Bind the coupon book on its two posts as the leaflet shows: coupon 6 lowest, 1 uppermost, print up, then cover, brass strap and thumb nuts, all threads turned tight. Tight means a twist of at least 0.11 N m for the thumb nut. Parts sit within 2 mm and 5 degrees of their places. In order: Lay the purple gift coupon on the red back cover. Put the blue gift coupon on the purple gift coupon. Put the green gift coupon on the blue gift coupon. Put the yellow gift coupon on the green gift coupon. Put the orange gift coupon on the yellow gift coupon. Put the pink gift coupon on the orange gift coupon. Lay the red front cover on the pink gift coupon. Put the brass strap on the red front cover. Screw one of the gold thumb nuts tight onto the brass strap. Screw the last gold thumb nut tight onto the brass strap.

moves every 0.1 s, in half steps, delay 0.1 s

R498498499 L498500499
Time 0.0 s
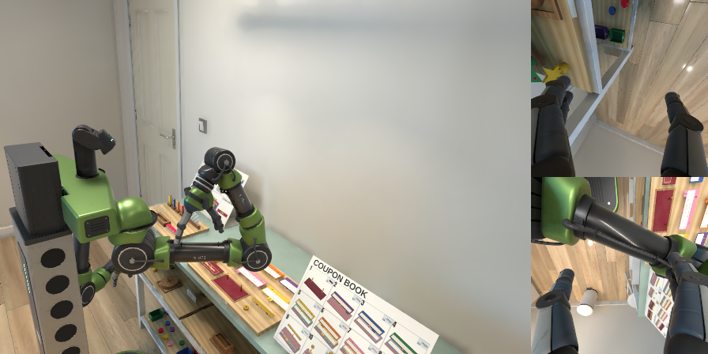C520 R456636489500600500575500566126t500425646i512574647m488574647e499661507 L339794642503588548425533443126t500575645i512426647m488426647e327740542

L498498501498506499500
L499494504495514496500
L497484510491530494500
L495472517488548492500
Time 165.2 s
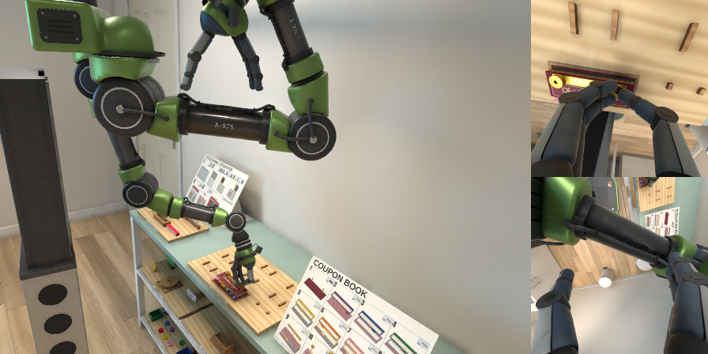C520 R477517430500600500587500550126t500425646i512574647m488574647e523541440 L490707526496600505559506420002t500507642i512489646m488488646e400622534

L490506501497644501500
L490506501497644501500
L489506502499644502500
L491506503499646502500
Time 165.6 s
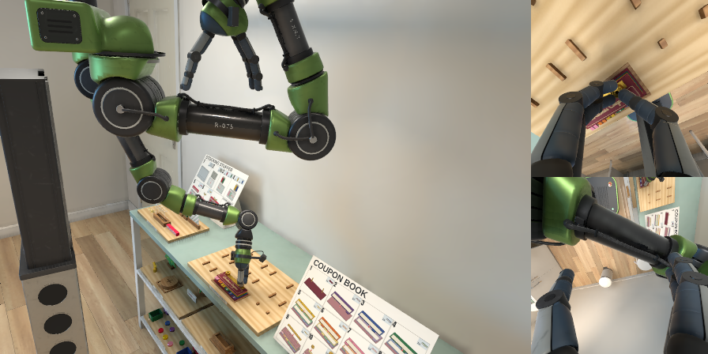C520 R477517430500600500587500550126t500425646i512574647m488574647e523541440 L489707526502600506481506402002t500507642i512489646m488488646e412618536

L492506505499646502500
L492506505501644503500
L494506506501644503500
L496506507501644503500t500487494m500515494
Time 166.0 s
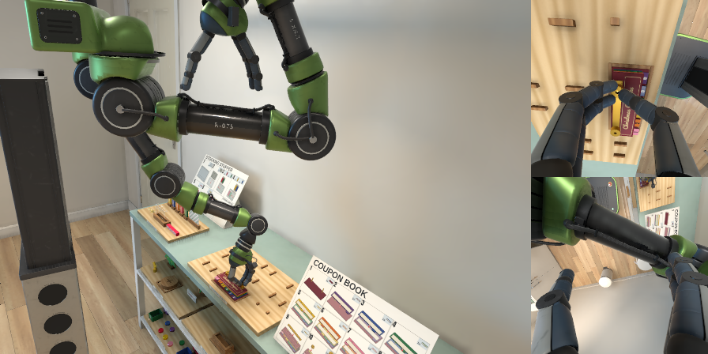C520 R477517430500600500587500550126t500425646i512574647m488574647e523541440 L489707526505600503414506449002t500507642i512489646m488488646e423612534

L496506507501646503500
L496506507502646501500
L497506508500644500500
L498506506500644500500
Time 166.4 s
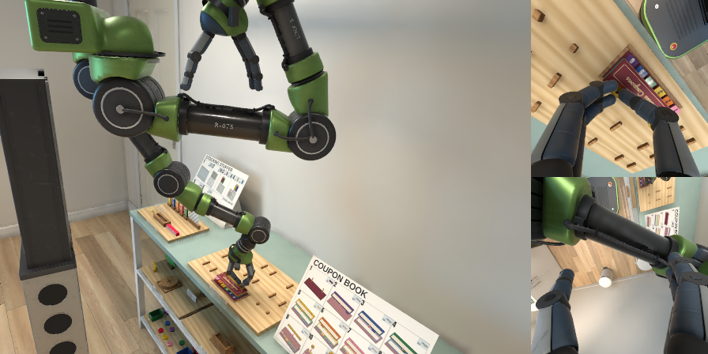C520 R477517430500600500587500550126t500425646i512574647m488574647e523541440 L488707527505600498405505529002t500507642i512489646m488488646e426610529

L498506506502644501500
L499506504503646499500
L501506503503646499500
L501506503501646498500
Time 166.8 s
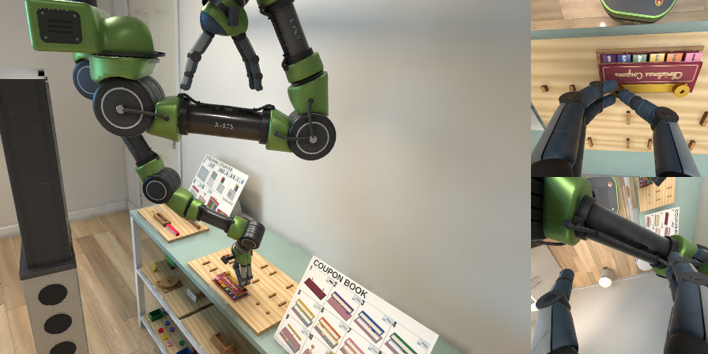C520 R477517430500600500587500550126t500425646i512574647m488574647e523541440 L489707527502600495457506590001t500507642i512489646m488488646e417615527

L502506501501646498500
L502506501501646498500
L503506499501644498500t500488494m500514494
L501506498501640498500
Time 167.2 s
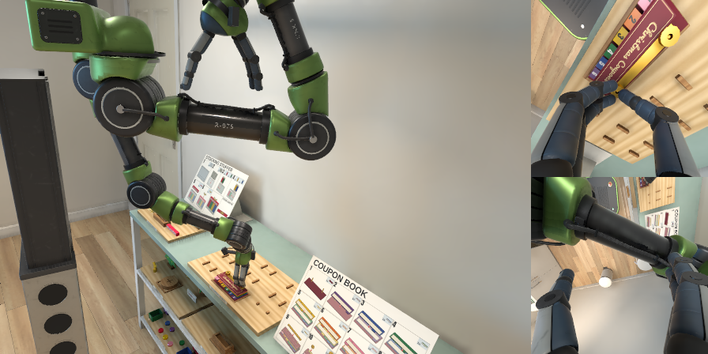C520 R477517430500600500587500550126t500425646i512574647m488574647e523541440 L490707528497600495539506592001t500507642i512489646m488488646e404620528

L501506498501632498500
L499506497499616497500
L497506498499592497500
L496506499499558497500
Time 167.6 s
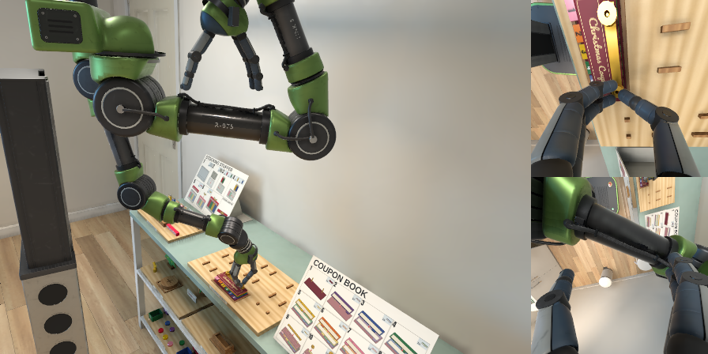C520 R477517430500600500587500550126t500425646i512574647m488574647e523541440 L490707527494600498592506539001t500507642i512489646m488488646e396623531

hold
hold
hold
hold
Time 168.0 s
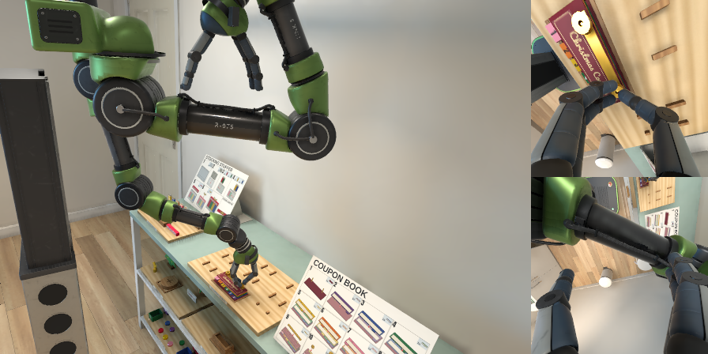C520 R477517430500600500587500550126t500425646i512574647m488574647e523541440 L490707527495600499599505515001t500507642i512489646m488488646e394623532

hold
L494502501t500491496i500509496m500511495
L494496501t500501500i500501498m500503498
Lt500512503i500493501m500494500
L496494499500496500500t500515503i500490501m500491500
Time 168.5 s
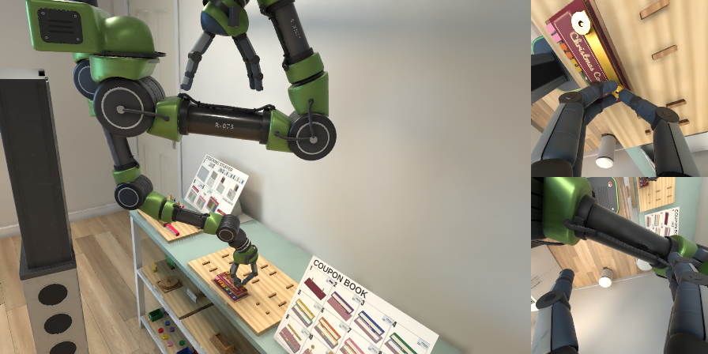C520 R478517430500600500587500550126t500425646i512574647m488574647e523541440 L490707527495600499599505515002t500508642i512489645m488488646e393624532

L499494502500472500500t500516503m500490501
L499494504500442500500t500508501
L499496504500408500500t500502500m500498500
L498498503501386498500t500499500
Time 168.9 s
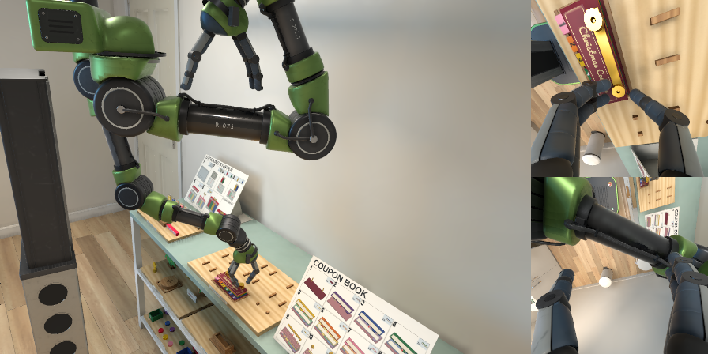C520 R477517430500600500587500550126t500425646i512574647m488574647e523541440 L490706527494600498594506534027t500523645i512479647m488479647e394623532

L497498505503370499500
L495500504503364499500
L495498504503360499500
L493498503503358499500
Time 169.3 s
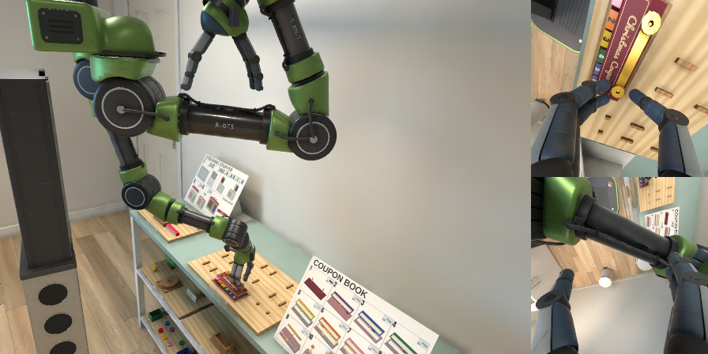C520 R478517430500600500587500550126t500425646i512574647m488574647e523541440 L489706528497600495546506589026t500522645i512479647m488479646e401622529

L493498500502358501500
L493500500502358501500
L493500500501360503500
L491498499501360503500
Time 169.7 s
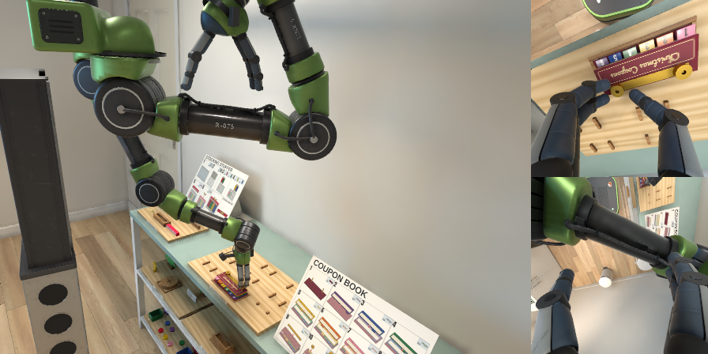C520 R478517430500600500587500550126t500425646i512574647m488574647e523541440 L489707528503600495466506594026t500522645i512479647m488479646e413617527

L492498497499360502500
L493498496499358502500
L495498497499358502500
L495498497499358502500
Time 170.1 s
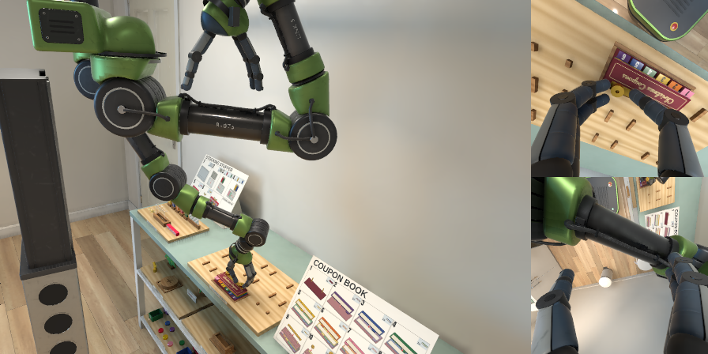C520 R478517430500600500587500550126t500425646i512574647m488574647e523541440 L488707527506600499408506539026t500522645i512479647m488479646e423611528

L496498495497360501500
L496498495497360501500
L498500496497358501500
L499500497497358501500
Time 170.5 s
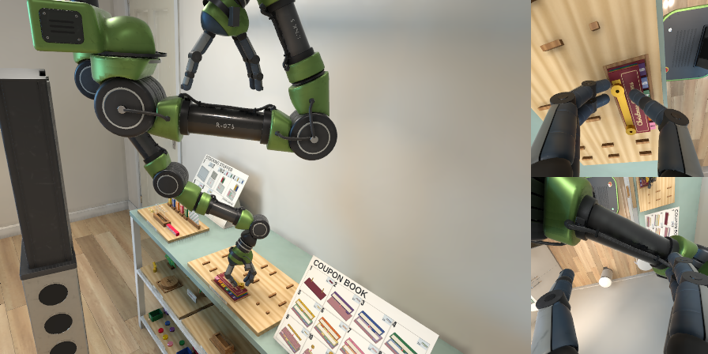C520 R478517430500600500587500550126t500425646i512574647m488574647e523541440 L489707526505600503409506460026t500522645i512479647m488479646e425611532

L502498497498358499500
L499498497498360499500
L501500498498360499500
L501500498497358498500
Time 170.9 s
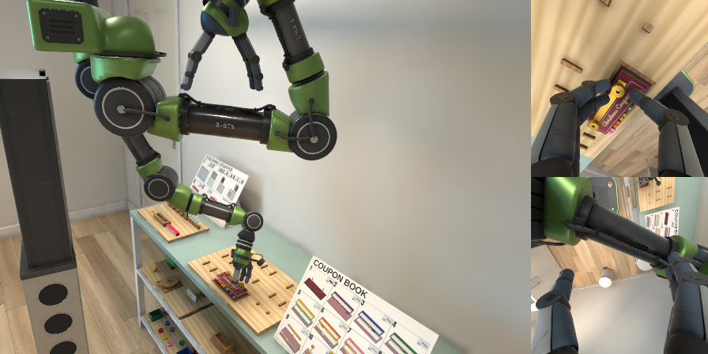C520 R478517430500600500587500550126t500425646i512574647m488574647e523541440 L489707526501600506467506406026t500522645i512479647m488479646e416616535

L503500499498358496500
L504498501499358497500
L503498502499360497500
L503500502501364496500
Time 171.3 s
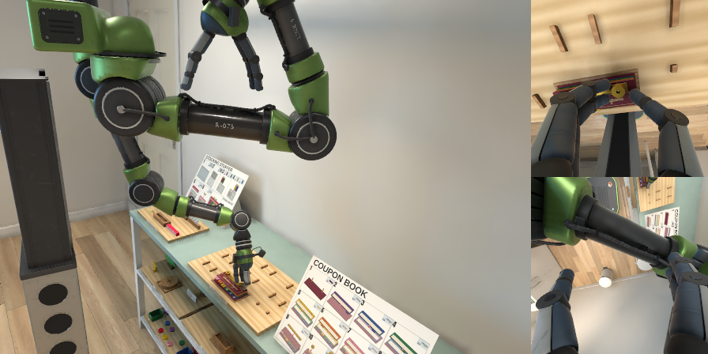C520 R477517430500600500587500550126t500425646i512574647m488574647e523541440 L490707526496600505547506412026t500522645i512479647m488479646e403621535

L502500504501378496500
L501500503501394496500
L501498503501426496500
L499498502501460496500
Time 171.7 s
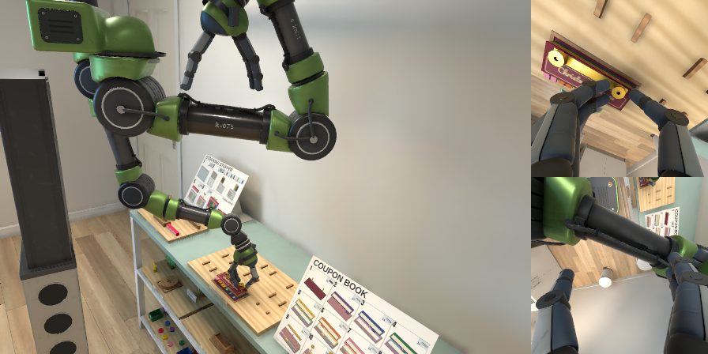C520 R478517430500600500587500550126t500425646i512574647m488574647e523541440 L490708527494600501592506462026t500522645i512479647m488479646e395623533

L499498502
hold
hold
hold
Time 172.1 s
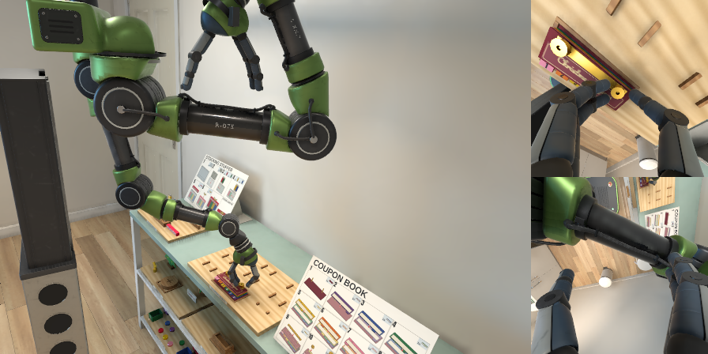C520 R478517430500600500587500550126t500425646i512574647m488574647e523541440 L490708527495600501596505473026t500522645i512479647m488479646e394624533

Lt500495500i500505500m500505500
L496500499
Lt500495500i500505500
Lt500495500i500505500m500505500
Lt500495500i500505500m500505500
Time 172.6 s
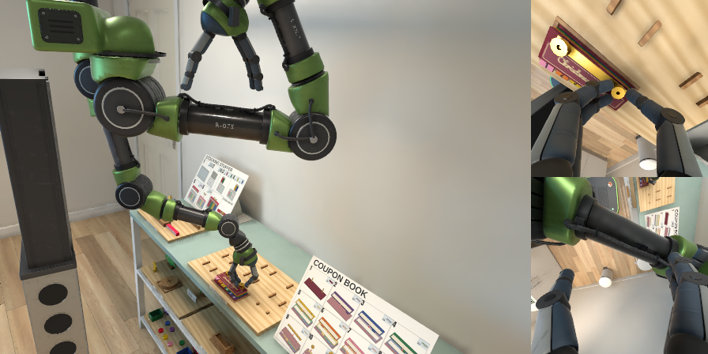C520 R478517430500600500587500550126t500425646i512574647m488574647e523541440 L490708527495600501596505473016t500517645i512484647m488484646e393624533

Lt500498500i500505500m500505500
Lt500497499i500502499m500502499
Lt500487494i500510496m500509496
Lt500477488i500517492m500516492
Lt500476487i500518491m500518492
Lt500479489
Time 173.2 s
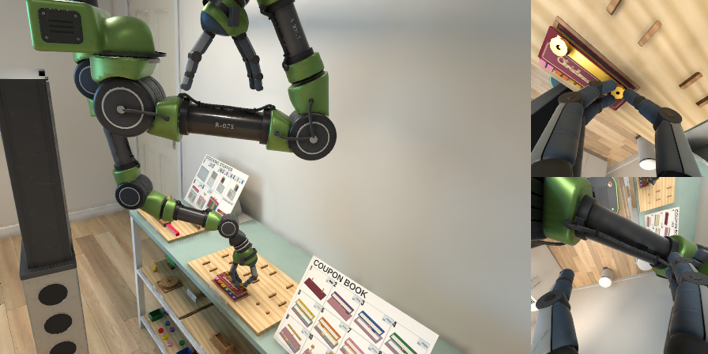C520 R478517430500600500587500550126t500425646i512574647m488574647e523541440 L490708526495600501596505473007t500512644i512488646m488488646e393624533

Lt500486493i500515493m500514494
Lt500485493m500515494
Lt500484492i500516493m500515493
L497504501502510501500
L498504499502534501500
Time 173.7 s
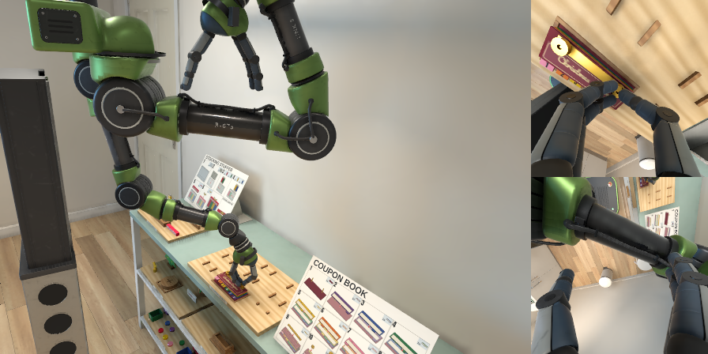C520 R477517430500600500587500550126t500425646i512574647m488574647e523541440 L490707526496600501596505473001t500507642i512489646m488489645e393624533

L497506498502562501500
L497506498499594502500
L495506497499616502500t500485492m500515493
L493506496497632501500
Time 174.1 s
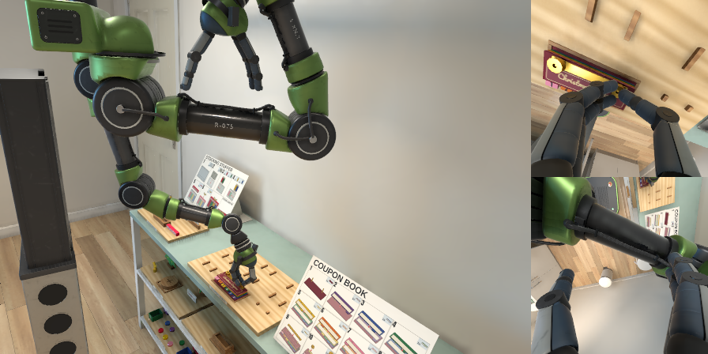C520 R477517430500600500587500550126t500425646i512574647m488574647e523541440 L490707526495600504584506446001t500507642i512489646m488489645e396623534

L492506497498640499500
L491506499497644501500
L490506501497644501500
L490506501499644502500
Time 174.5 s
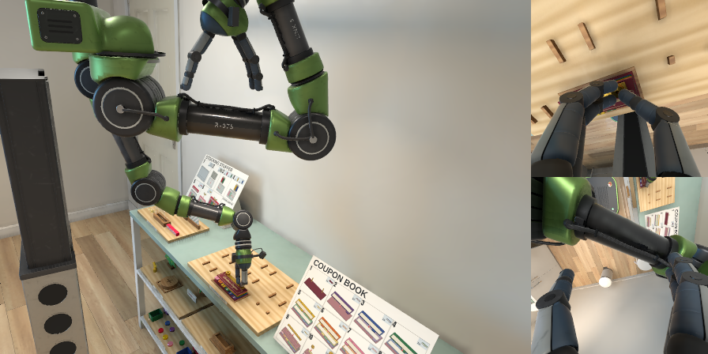C520 R477517430500600500587500550126t500425646i512574647m488574647e523541440 L489707526500600506512506401001t500507642i512489646m488489646e405620535

L490506501499646502500
L491506503499646502500
L491506503499644502500
L492506505501644503500
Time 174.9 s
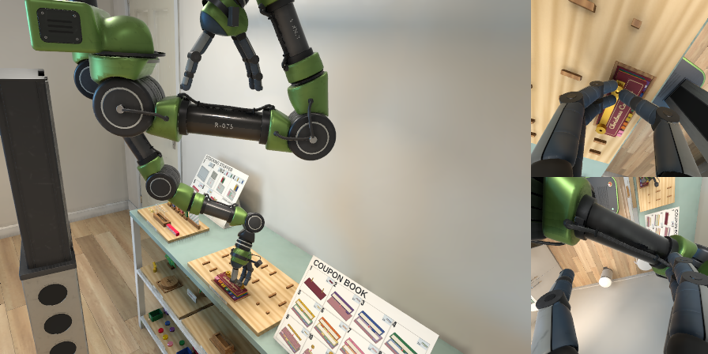C520 R477517430500600500587500550126t500425646i512574647m488574647e523541440 L489707526505600504434506425001t500507642i512489646m488489646e418615535

L492506505501644503500
L494506506501646503500
L494506506501646503500
L496506507502646501500
